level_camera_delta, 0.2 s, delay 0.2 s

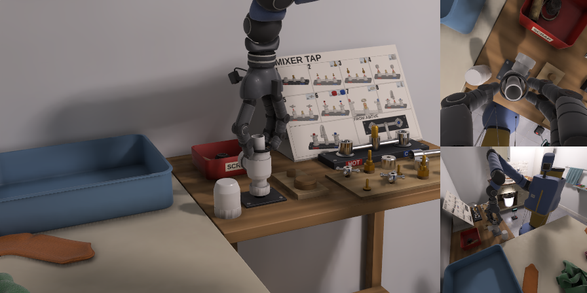R 70 379 1183, -5 100 5, 69 0 73, 51, tips 0 -38 176, 15 36 178, -15 34 178. Base. Camera 513, -1 31 95, 100 5 0

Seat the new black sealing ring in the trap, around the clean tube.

R500505499507500508486t500510498i500491498m500493499
